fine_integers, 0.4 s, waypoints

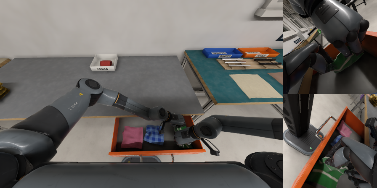R 240 -238 755, -1 -25 -97, 0 97 -25, 0, tips 16 33 124, 24 49 124, 6 50 125, -13 48 122. L 342 -241 751, 2 -26 -96, 0 96 -26, 1, tips 16 -34 124, 24 -51 125, 6 -52 125, -13 -48 121. Base. Head 0 52. Camera 125 -1 1374, 62 0 -79, 0 -100 0
24028,-23820,75464,-25,-31089,3996,0,1584,3336,12425,2366,4928,12449,560,5041,12477,-1263,4792,12154,34201,-24072,75107,-70,30965,-4176,71,1575,-3397,12405,2378,-5069,12501,560,-5166,12481,-1263,-4778,12101,0,0,0,-16,9079

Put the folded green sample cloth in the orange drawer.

23856,-21648,73152,-27,-31189,3475,0,1889,5365,11725,2272,3899,12078,560,4464,12185,-1270,4814,12124,34159,-21928,72755,-64,31032,-3589,0,1900,-5307,11767,2277,-3961,11999,560,-4649,12251,-1306,-4798,12101,-10,0,0,-2,9077
